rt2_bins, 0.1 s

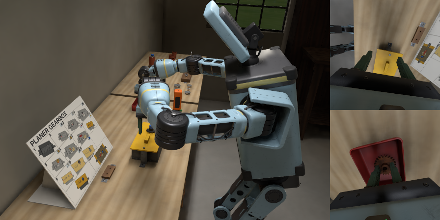R 605 -456 30, 1 0 -100, -100 1 -1, 28. L 441 147 188, 1 0 -100, 100 -1 1, 70. Base. Camera 231 1200 815, 13 -89 -44, -99 -16 4

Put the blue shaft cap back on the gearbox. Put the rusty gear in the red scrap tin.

0 128 128 128 128 128 128 171 128 128 128 128 128 128 93 128 128 128
